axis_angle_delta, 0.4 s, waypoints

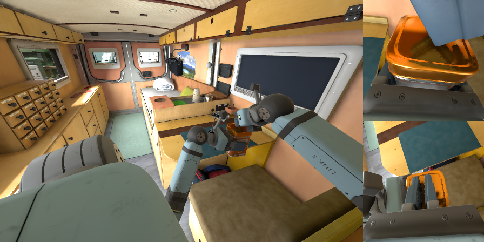R 532 364 320, 29 71 -64, 93 -37 0, 9. L 532 360 236, 91 -34 -23, -34 -94 0, 73. Camera 112 80 565, 43 77 -47, 87 -49 0

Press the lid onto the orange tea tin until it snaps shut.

right position: 0.0 0.0 -1.8; rotation: -0.90 0.32 -0.28 0.2; gripper: 0.9
left position: -0.1 0.0 0.2; rotation: -0.10 -1.00 -0.01 0.3; gripper: 5.8
